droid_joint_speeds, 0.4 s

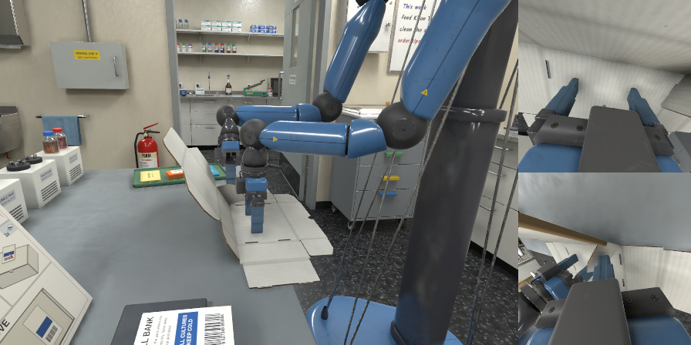R joints 2 12 79 34 -92 -1, 507 -104 845, 0 56 -83, 0 -83 -56, 0. L joints -27 12 77 0 -89 29, 458 21 795, 0 0 -100, 2 -100 0, 92. Torso joints 744. Base. Camera 562 739 1152, -15 -94 -30, -99 15 2

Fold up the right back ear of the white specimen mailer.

[-0.16, 0.12, -0.31, 0.00, 0.23, 0.02, 1.00, -0.01, 0.00, 0.01, 0.00, 0.00, 0.01, 0.01, 0.000, 0.000, 0.000, 0.000]
